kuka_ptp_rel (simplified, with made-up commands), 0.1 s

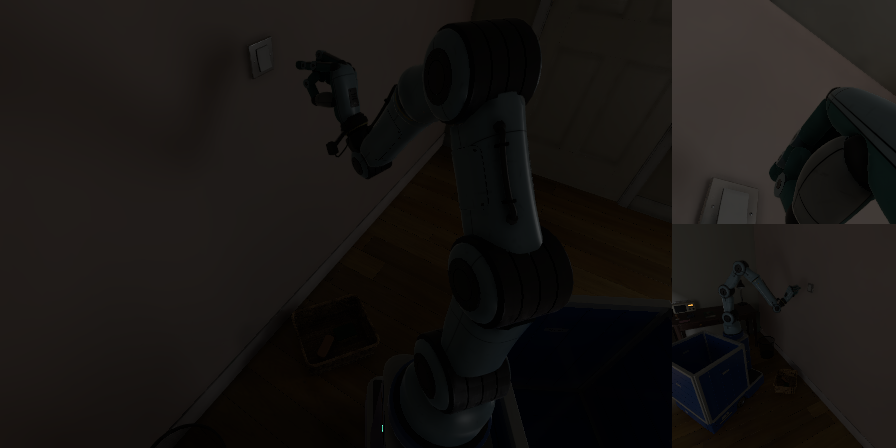R joints 70 0 30 112 -18 -98 35, 570 -560 1105, 83 -55 13, -25 -14 96, 0, tips 25 52 96, 20 57 148, 8 52 88, -12 48 79, -27 46 71. Camera 450 310 1460, 3 -72 -70, -100 -6 1

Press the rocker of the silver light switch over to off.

PTP_REL {A1 0.39, A2 -0.37, A3 0.14, A4 0.44, A5 -0.29, A6 -0.28, A7 0.14}
